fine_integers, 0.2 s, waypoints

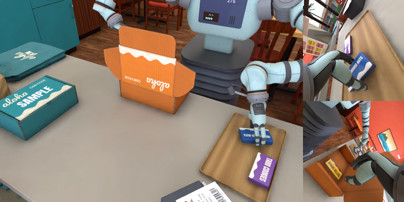R 391 -274 975, 20 18 -96, -6 98 17, 30, tips 12 18 104, 17 61 105, 3 61 105. L 469 258 821, -8 19 -98, -92 -38 0, 72, tips 13 3 104, 17 -82 105, 4 -82 105. Base. Camera 1125 189 1373, -71 -36 -60, -46 89 1
39103,-27402,97505,-629,29206,2565,2988,1250,1821,10418,1740,6054,10473,311,6085,10505,46942,25847,82132,-25050,16777,2604,7241,1250,319,10440,1733,-8195,10505,381,-8169,10521,0,0,0

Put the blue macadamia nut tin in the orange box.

39093,-27375,97503,-629,29195,2574,2990,1268,1853,10420,1737,5981,10469,314,6090,10501,46901,25815,81862,-25048,16782,2579,6258,1247,-127,10436,1735,-7678,10500,381,-7708,10522,-8,3,1
